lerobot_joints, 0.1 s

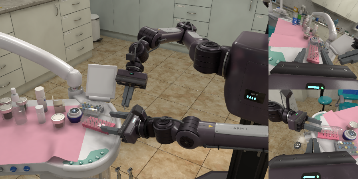R joints 92 145 -77 140 -49 21 80, 330 -430 74, 75 18 -63, 29 -95 7, 2. L joints 82 -17 -99 65 -2 5 101, 426 -435 53, 4 -98 -20, -96 -10 28, 54. Torso joints 552. Camera 1020 26 611, -74 -45 -50, -52 85 0
{"right_j1.pos": 92.4, "right_j2.pos": 144.9, "right_j3.pos": -76.9, "right_j4.pos": 140.4, "right_j5.pos": -49.1, "right_j6.pos": 21.1, "right_j7.pos": 80.3, "right_grip.pos": 2, "left_j1.pos": 81.9, "left_j2.pos": -16.6, "left_j3.pos": -99.0, "left_j4.pos": 64.7, "left_j5.pos": -2.5, "left_j6.pos": 5.1, "left_j7.pos": 101.1, "left_grip.pos": 49, "t1.pos": 552.0}

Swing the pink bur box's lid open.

{"right_j1.pos": 92.4, "right_j2.pos": 145.0, "right_j3.pos": -76.9, "right_j4.pos": 140.4, "right_j5.pos": -49.1, "right_j6.pos": 21.1, "right_j7.pos": 80.3, "right_grip.pos": 3, "left_j1.pos": 81.6, "left_j2.pos": -16.7, "left_j3.pos": -98.4, "left_j4.pos": 64.5, "left_j5.pos": -3.1, "left_j6.pos": 5.2, "left_j7.pos": 101.9, "left_grip.pos": 63, "t1.pos": 552.0}
